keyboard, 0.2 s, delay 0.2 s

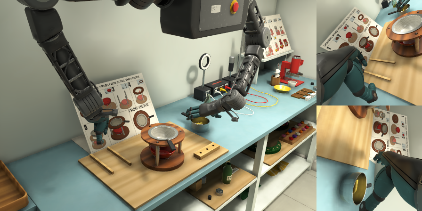R 237 669 1350, -7 71 70, -99 0 -10, 96, tips 15 -35 108, 21 127 109, 4 128 111, -12 128 107. L -193 568 960, 0 100 0, -3 0 -100, 34, tips 15 -13 109, 15 -80 110, 6 -43 74, -10 -40 66. Base. Camera 1538, 1 41 91, 100 -2 0

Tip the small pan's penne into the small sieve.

R> a3 f21 w17 thumb 0 2 0 index 0 -5 1 middle 0 -3 0
